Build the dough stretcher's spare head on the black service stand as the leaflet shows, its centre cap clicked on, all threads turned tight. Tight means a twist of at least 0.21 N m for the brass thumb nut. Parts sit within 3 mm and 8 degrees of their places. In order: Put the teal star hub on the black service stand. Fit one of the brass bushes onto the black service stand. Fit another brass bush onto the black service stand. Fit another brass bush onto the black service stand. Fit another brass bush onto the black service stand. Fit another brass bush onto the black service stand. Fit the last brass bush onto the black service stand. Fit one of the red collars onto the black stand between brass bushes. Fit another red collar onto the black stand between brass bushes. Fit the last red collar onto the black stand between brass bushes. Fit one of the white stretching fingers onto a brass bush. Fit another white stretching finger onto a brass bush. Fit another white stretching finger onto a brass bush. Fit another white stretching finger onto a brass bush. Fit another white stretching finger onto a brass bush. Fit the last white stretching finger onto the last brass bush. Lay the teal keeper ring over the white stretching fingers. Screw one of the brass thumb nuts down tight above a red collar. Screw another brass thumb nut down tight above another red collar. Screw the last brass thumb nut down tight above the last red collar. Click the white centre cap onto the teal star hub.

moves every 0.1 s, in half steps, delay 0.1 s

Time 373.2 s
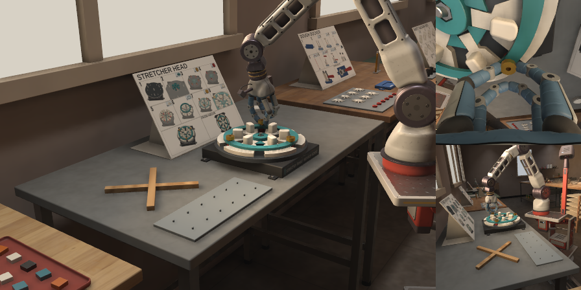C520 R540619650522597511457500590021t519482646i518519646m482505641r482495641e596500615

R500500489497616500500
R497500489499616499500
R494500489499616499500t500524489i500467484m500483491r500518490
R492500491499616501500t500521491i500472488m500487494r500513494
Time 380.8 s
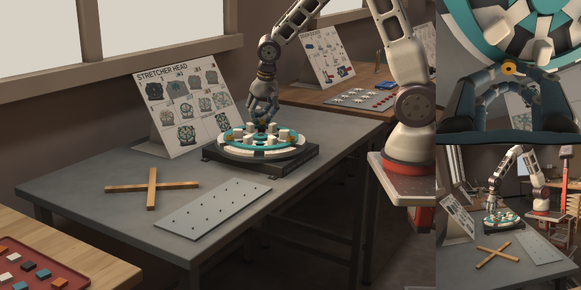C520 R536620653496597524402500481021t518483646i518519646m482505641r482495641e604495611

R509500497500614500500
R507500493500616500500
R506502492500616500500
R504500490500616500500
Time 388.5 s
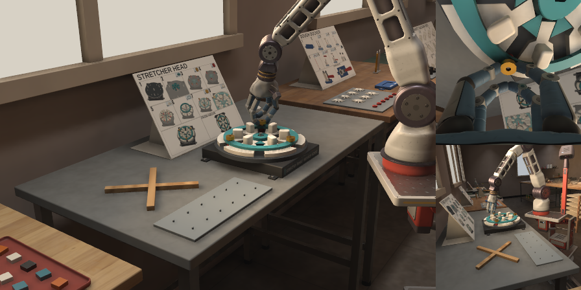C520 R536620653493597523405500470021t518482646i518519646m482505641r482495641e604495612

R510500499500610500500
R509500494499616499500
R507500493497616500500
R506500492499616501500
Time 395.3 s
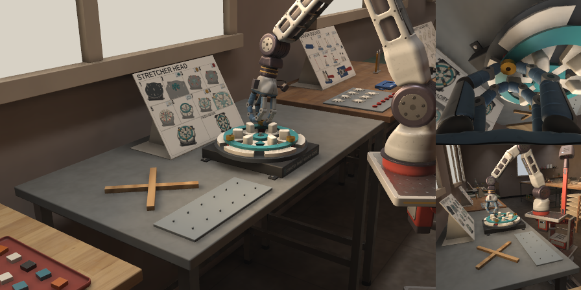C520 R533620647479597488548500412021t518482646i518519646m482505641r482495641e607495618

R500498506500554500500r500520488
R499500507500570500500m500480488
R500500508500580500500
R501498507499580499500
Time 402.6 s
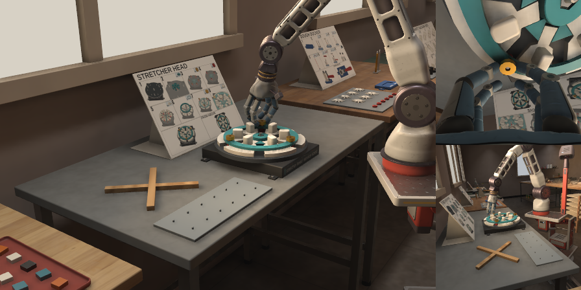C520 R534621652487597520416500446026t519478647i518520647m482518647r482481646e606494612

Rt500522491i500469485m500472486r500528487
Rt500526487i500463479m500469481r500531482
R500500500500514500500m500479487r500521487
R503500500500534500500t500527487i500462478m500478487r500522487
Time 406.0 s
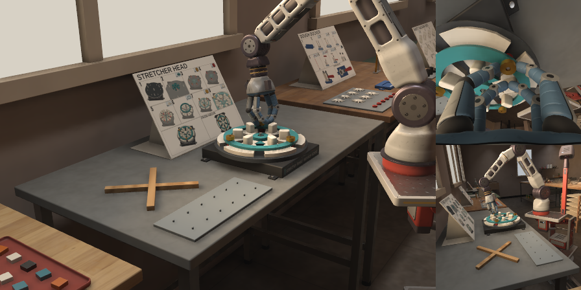C520 R539621645513597479586500552026t518479647i518521647m482507643r482492643e597501622

Ri500501500m500501500r500499500
Rt500496500i500504500m500504500r500496500
Rt500494500i500505500m500512502r500489502
Rt500494499i500503499m500513502r500488502
Rt500498499i500500499m500511502r500490502
Rt500501500m500507502r500494502
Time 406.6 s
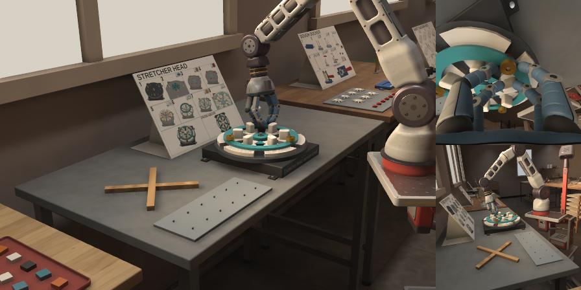C520 R539621645513597479586500552036t518473647i518525647m482518645r482482645e597501622

Rt500503500r500496501
R500498500500492500500r500498501
R500492503500474500500
R501486504500450500500m500501500
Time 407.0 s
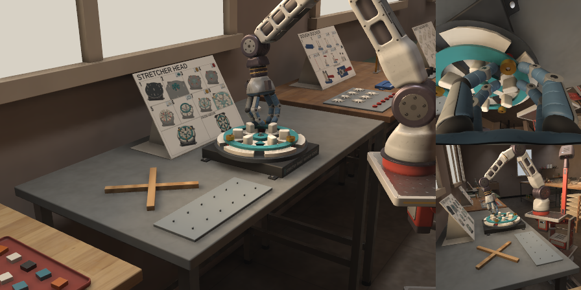C520 R539620645514597479583500556033t518476647i518524646m482523646r482477646e596501622

R506482506500422500500r500499500
R507482507501402501500
R504486510501394501500
R503492511501394501500
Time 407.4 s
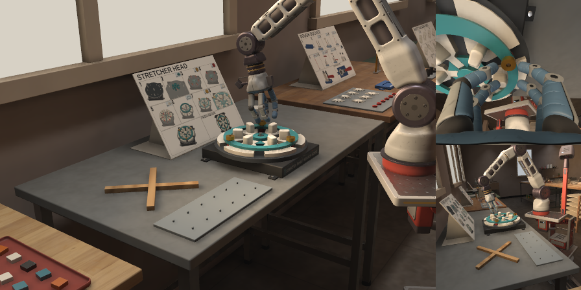C520 R540617647523597491535501594033t518476646i518524646m482524646r482476646e596500619

R500498511501394501500
R497498511501392501500
R496500510501392499500
R496502510503394500500
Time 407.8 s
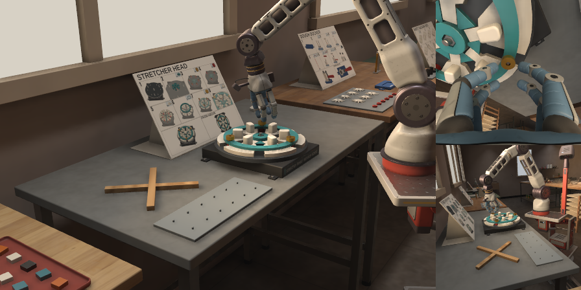C520 R540616650522597508465501594033t518476646i518524646m482524646r482476646e597499615

R491508508501394501500
R491514506500394500500
R490518504500394500500
R490516501501404501500
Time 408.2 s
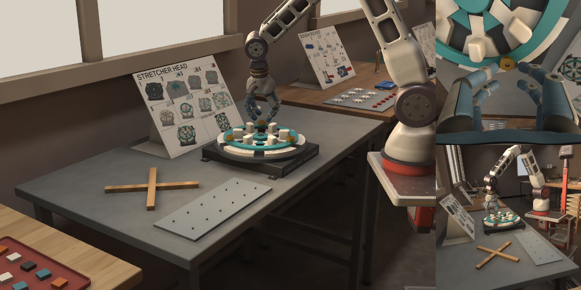C520 R537618652508597522404501529033t518476646i518524646m482524646r482476646e602496612

R493514501501432501500
R497508500501460501500
R497502500500482500500
hold
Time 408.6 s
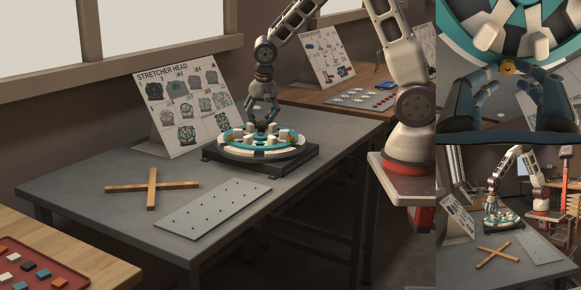C520 R536621653496597524401500484033t518476646i518524646m482524646r482476646e604495612

R500502500
hold
hold
R503498500t500501500m500499500r500501500
R503496500t500504500i500496500m500496500r500504500
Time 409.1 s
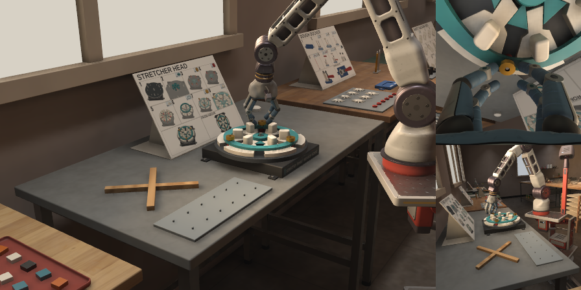C520 R536621653496597524401500484033t518476646i518524646m482524646r482476646e604495612

Rt500505500m500495500r500505500
Rt500505500i500496500m500495500r500505500
Rt500502500i500495500m500495500r500505500
Ri500499500m500499500r500501500
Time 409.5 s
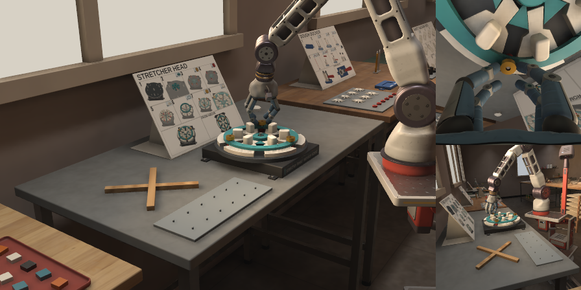C520 R536620653496597524401500484025t518480647i518521647m482519646r482481646e604495612

Rt500511496i500485495m500487495r500513495
Rt500520492i500473488m500475488r500525488
Rt500523490i500469485m500473486r500527486
R500500500500504500500t500524489i500467483m500481489r500519489
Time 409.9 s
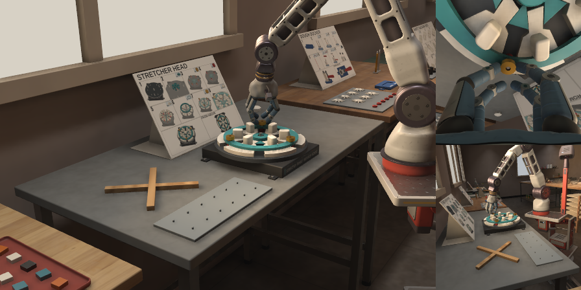C520 R536620653496597524401500484022t518482646i518519646m482505641r482494641e604495612

R503500500500520500500t500525487i500465481m500480488r500520488
R504500499500540500500t500525487i500464480m500479488
R507500499500564500500
R507500499500582500500r500521488
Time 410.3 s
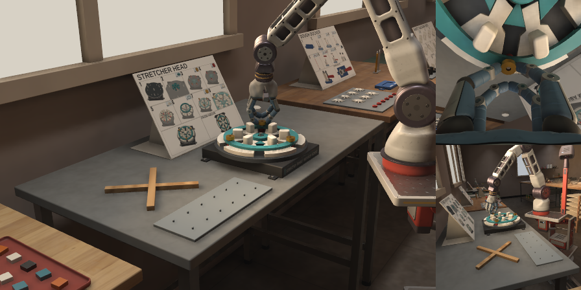C520 R537620653502597524400500506021t518482646i518519646m482505641r482495641e602496612

R506500497500580500500
R506500497500568500500
R503500497500550500500
R503500497500536500500
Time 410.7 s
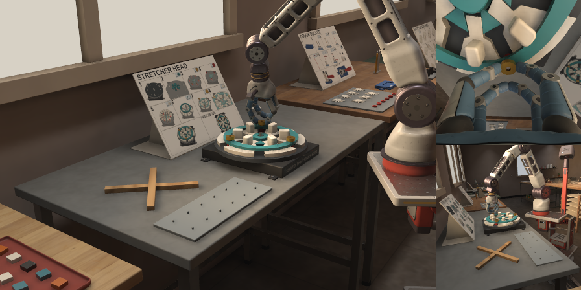C520 R539620652514597520418500557021t518482646i518518646m482505641r482495641e598498613

R503500497500532500500
R501500499500532500500
R501500499499530501500
R501500499499528501500
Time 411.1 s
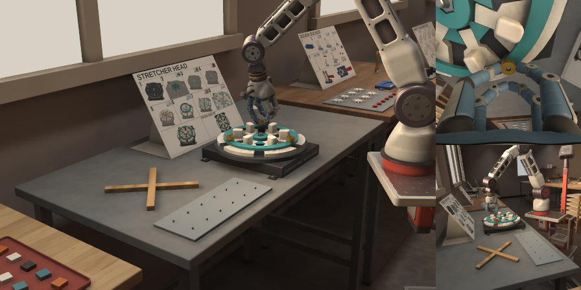C520 R540620651518597516434500575021t517482646i518518646m482505641r482495641e597499614

R501500499500522500500
R501500499500516500500
R501500499500512500500
R500500500500510500500
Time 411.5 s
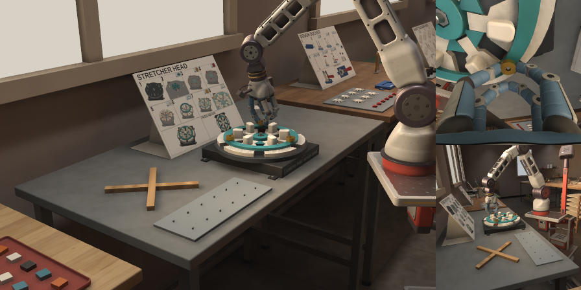C520 R540620651520597514445500583021t517482646i518518646m482505641r482495641e596499615

R500500500500510500500
R501498499500512500500
Ri499465481m500479487
R500500500
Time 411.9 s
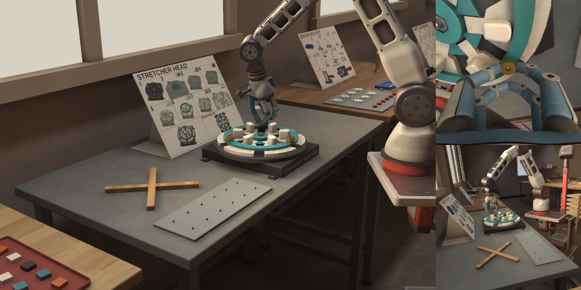C520 R540620651521597512451500587021t517482646i518518646m482505641r482495641e596500615

Ri499465481
Ri499465481
Rt501520491i499472487m500484491r500516491
Rt500507498i500490497m500494498r500506498
Rt500499500i500500501m500500501r500500501
Ri500501500m500501500r500499500
Rt500500499
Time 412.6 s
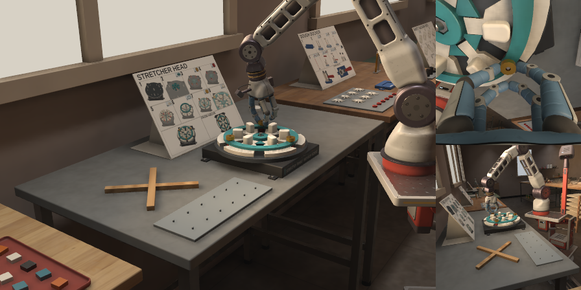C520 R540620651521597512452500588025t517480646i518521647m482507643r482493643e596500615

Rt500500499i500500499m500500499r500500499
Rt500498499i500502499m500502499r500498499
Rt501496500i500504500m500503500r500497500
hold
Ri500502500m500508502r500492502
R500496500t501500500i500500501m500511503r500489503
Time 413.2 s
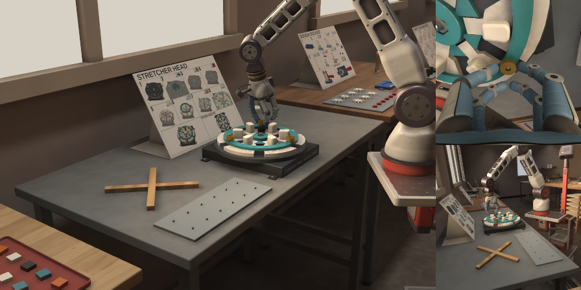C520 R540620651521597512452500588033t518476646i518524646m482510642r482490642e596500615

R500482503m500511503r500489503
R501466510t500500501m500508503r500492503
R501464541499500501500t500500501m500505502
R501472578t500498501i500502500m500505501r500495501
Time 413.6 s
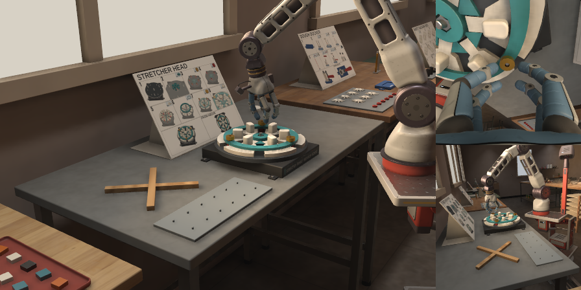C520 R540615653521597512452500588033t518476646i518524647m482522646r482478646e599498616

R502492605497498503500t500494500i500506500m500507500r500493500
R502506613497498506500t500492500i500508500m500509500r500491500
R502516619499498507500
R502518619497498508500
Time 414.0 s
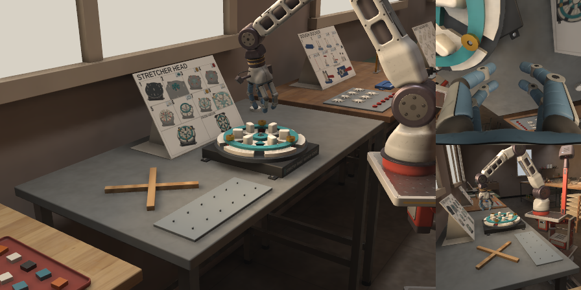C520 R540614675518598509451500587045t518469647i518530647m482530646r482470646e597503628

R502520619497498508500
R503518617497496508500
R503518617497496508500
R503518617497498508500
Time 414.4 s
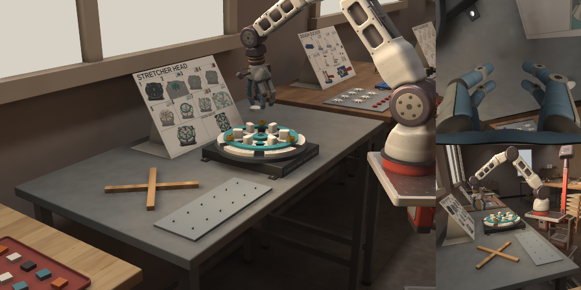C520 R540619701512599506449501586049t518468647i518532647m482532646r482468646e594512643

R502520619497498508500
R502520619497496508500
R500520617497496508500
R502518616499498507500
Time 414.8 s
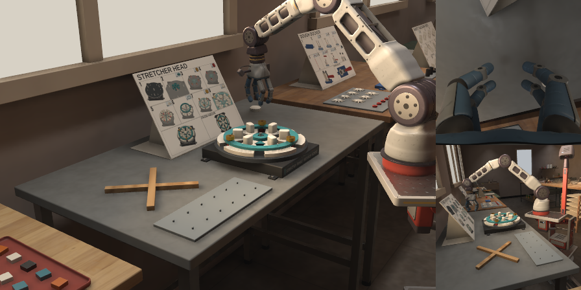C520 R540623727506600503447501585049t518468647i518532647m482532646r482468646e593526660

R503520609497498506500
R502520599497498506500
R502520582
R501520564500500503500
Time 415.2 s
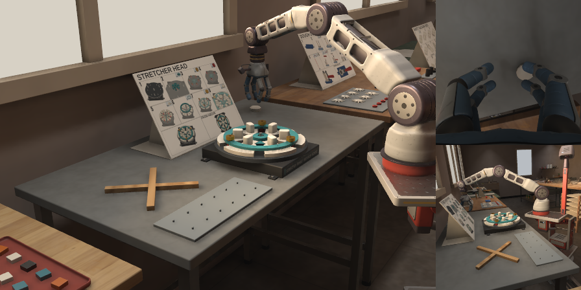C520 R540627750502600500447501584049t518468647i518532647m482532646r482468646e592547675

R500520540
R500520523501500501500
R500512508
hold
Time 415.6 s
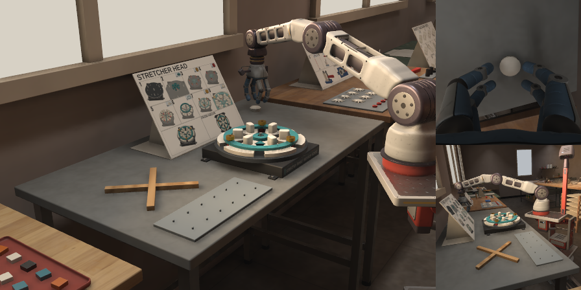C520 R540632758500600500446501584049t518468647i518532647m482532646r482468646e591556679

hold
hold
R494512500500498500500
R492526497
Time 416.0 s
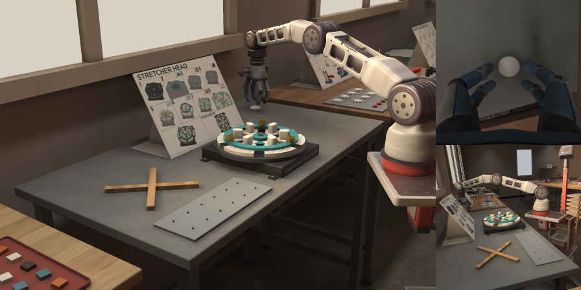C520 R540632758500600500446500584049t518468647i518532647m482532646r482468646e591557679

R493534499501498501500
R497530500
R500526500
R500518500
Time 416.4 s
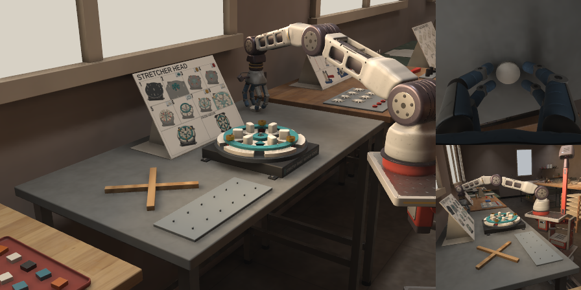C520 R538638757500600500445500584049t518468647i518532647m482532646r482468646e590558679

R500508500
R500502500
hold
Rt500502500i500498500m500498500r500501500
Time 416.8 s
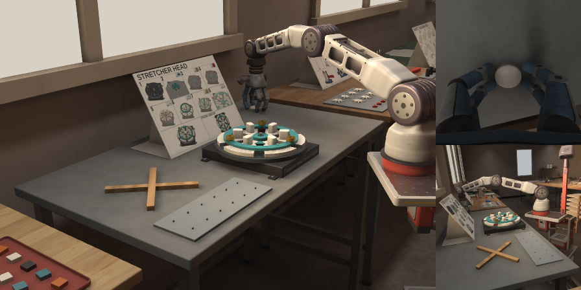C520 R538640757500600500445500584049t518468647i518532647m482532646r482468646e590559680

Rt500506500i500494500m500495500r500505500
Rt500509500i500491500m500492500r500508500
Rt500510499i500489499m500490500r500511500
Rt500506499i500494499m500494500r500510500
Rt500501500i500499500m500499500r500499500
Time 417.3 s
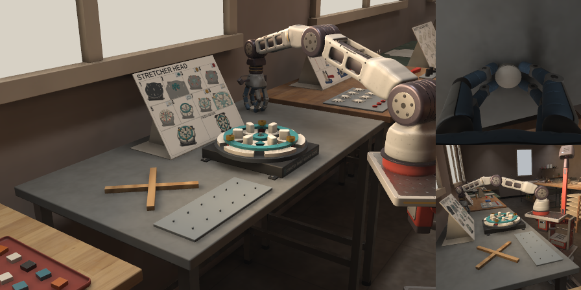C520 R538640757500600500445500584032t518477647i518524647m482524647r482475647e590559680

Rt500510497i500485495m500486495r500513495
Rt500520492i500470487m500471488r500528488
Rt500527487i500461480m500462481r500538481
R500494500t500526488i500463481m500464482
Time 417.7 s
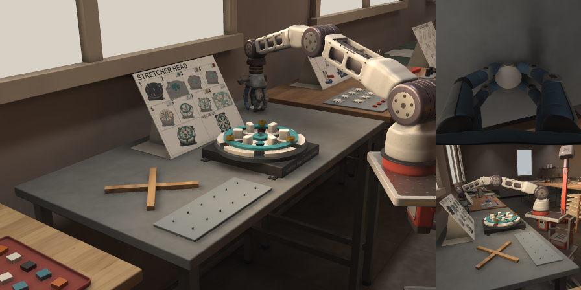C520 R538640757500600500445500584026t519479646i518521646m482522646r482477646e590559680

R500488500
R500482500
R500478500
R500476500
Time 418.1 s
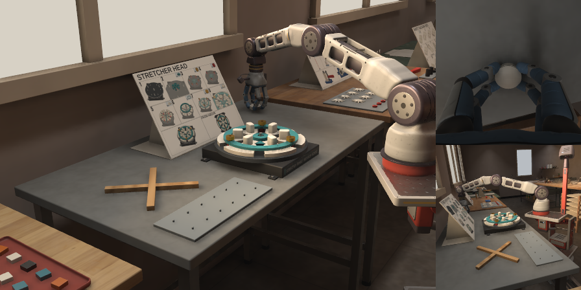C520 R538638757500600500445499584025t519480645i518521646m482521646r482477646e590558679

R500480500
R500488500
hold
hold
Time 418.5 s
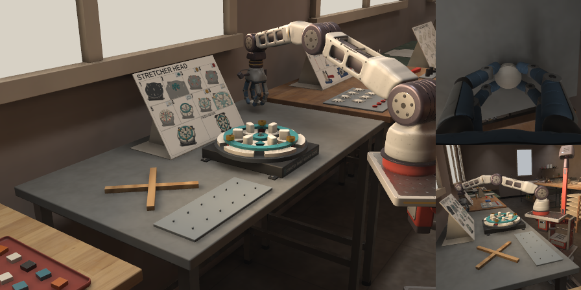C520 R538634757500600500445499584025t520480645i518521646m482521646r482477646e590557679

hold
R500490486
R497480466
R495474438500502500500
R494478411
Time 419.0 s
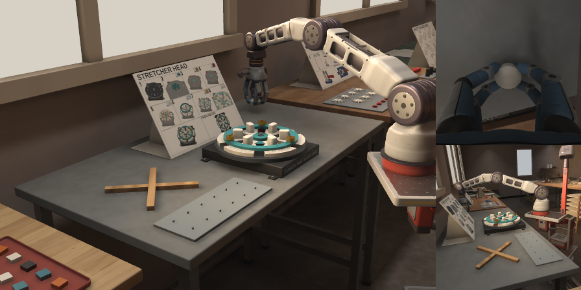C520 R538631752500600500445499584025t520480645i518521646m482521646r482477646e591546674

R494474391500502500500
R495478384499504499500
R495478381499506499500
R494478380
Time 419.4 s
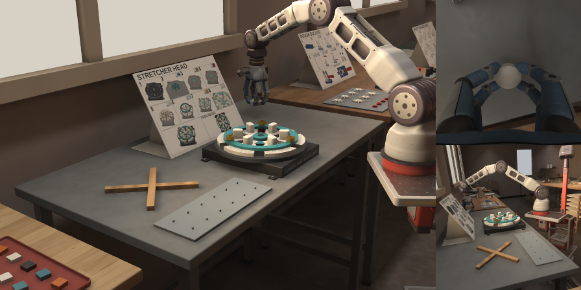C520 R537626729500600501448499585025t520480645i518521646m482521646r482478646e593524658

R494478380499504501500i501464482m501466483r501537482
R493480381497506500500i501464482m501466482r501537481
R494478383497506500500i501464482m501466482r501536481
R494478383499504499500t498524489i501464482m501466482r501536481
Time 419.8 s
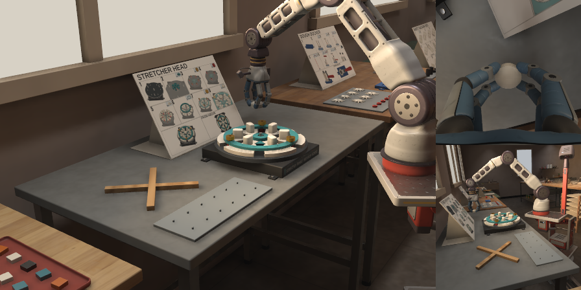C520 R536622702500600500451499587025t520480645i518521646m482521645r482478646e596510642

R495478381499504499500i501464482m501466483r501536482
R493478381497506500500i501464482m501466483r501536482
R493478381497506500500i501464482m501466483r501536482
R493480381499504501500i501464482m501466482r501536482
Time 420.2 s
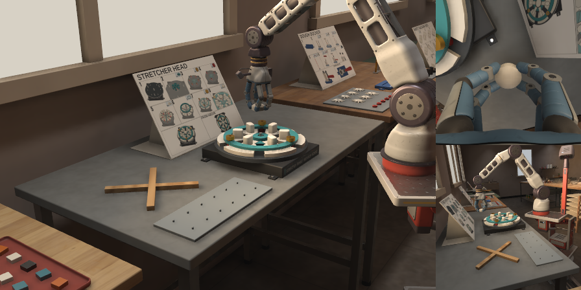C520 R535617676500600500454500589025t519480646i518521646m482521645r482478645e600501627

R495478381500504500500i502464482m502465482r501536482
R495478381499506499500i502464482m502466483r502536482
R493480381i502464482m502466483r502536482
R493480384497504500500i502464482m502466482r502536482
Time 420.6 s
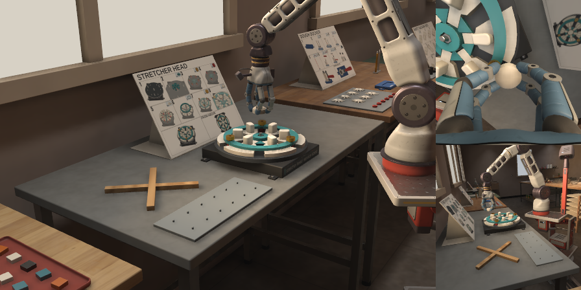C520 R535613653500600501457499590025t519480646i518521646m482521645r482478645e605496616

R495488390i502464482m502465482r502536482
R494498400497504500500i502464482m502466482r502536482
R495516424i502464482m502466483r502536482
R498532449i502464482m502466483r502536482
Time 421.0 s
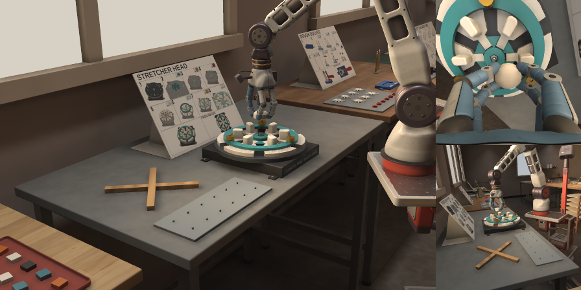C520 R534610627500600500460500592025t519480646i518521646m482521645r482478645e608492605

R497536475i502464482m502465482r502536482
R500528492i502464482m502465482r502536482
R500516500i502464482m502466482r502536482
Ri502464482m502466482r502536482
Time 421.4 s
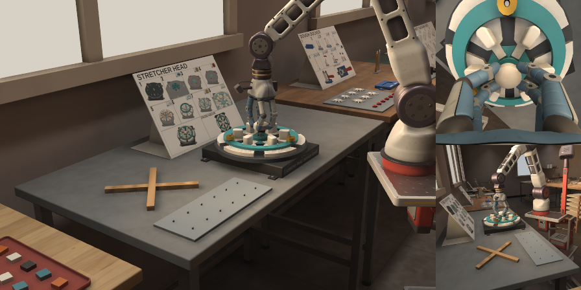C520 R534617622500600500460500592025t519480646i518521646m482521645r482478645e605494605

Ri502464482m502466482r502536482
Ri502464482m502465482r502536482
Ri502464482m502465482r502536481
R500504503i502464482m502466482r502536481
R500508503501502501500i502464482m502466482r502536482
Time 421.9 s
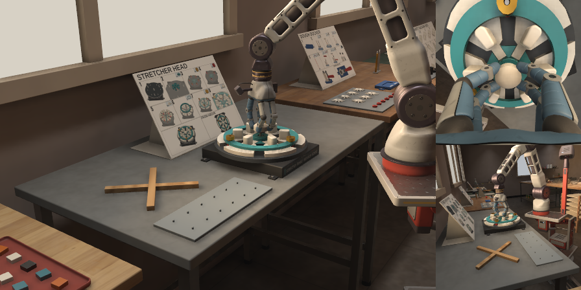C520 R534618622500600499460501592025t519480646i518521646m482521645r482478645e605494605

R500510503i502464482m502466482r502536482
R500508500i502464482m502465482r502536481
R500510500i502464482m502465482r502536481
R501508499i502464482m502465482r502536481
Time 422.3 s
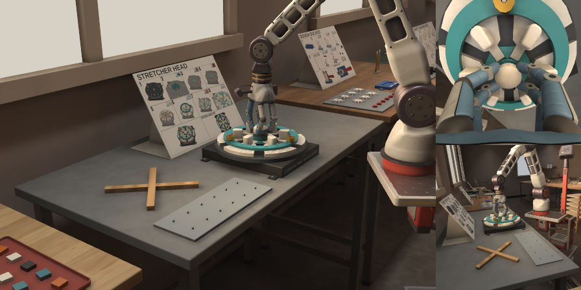C520 R534620622499600500461500592025t519480646i518521646m482521645r482478645e604494605

R500508500i502464482m502466482r502536482
R500508500i502464482m502466482r502536482
R501510501i503465482m503466482r503536482
R501508501i503464482m503465482r503536482
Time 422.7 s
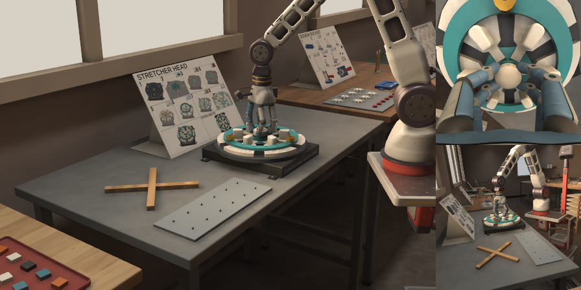C520 R534622622499600500461500592025t519480646i518521646m482521645r482478645e603495605

Ri503465483m503466483r503536482
Ri503465483m503466483r503536482
Ri503465483m503466483r503536482
Ri503464483m503466483r503536482
R500504500i503465482m503466482r503536481
R500506500i503465482m503466482r503536481
R501508501i503464482m503466482r503536481
R500510503i503464482m503466482r503536482
R501512501i503465482m503466483r503536482
R500514500i503465482m503466483r503536482
Ri503465482m503466483r503536482
R500514503500502500500t499525489i500464482r500535483
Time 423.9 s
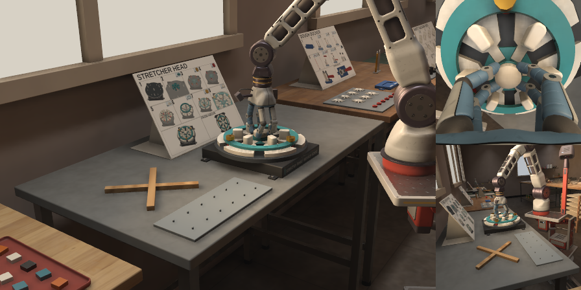C520 R534622622499600500461500592025t519480646i518521645m482520645r482478645e602495605

hold
R501508501
R501504501
R501500501
R500498503
R500496503
R501494501
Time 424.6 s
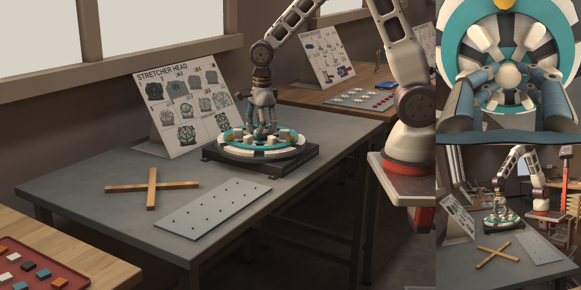C520 R534622622499600500461500592025t520480646i518521646m482520645r482478645e602495605

hold
hold
R500500500
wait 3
Rt499515494i500477491m500478491r500523491
Rt500503499i500496499m500496499r500504499
Rt500499500i500500501m500501500r500500501
Ri500500499r500501500
Ri500500499r500501500
Rt500500499m500500499r500500499
Rt500496500i500503500m500503500r500497499
Rt499493500i500506500m500507500r500494500
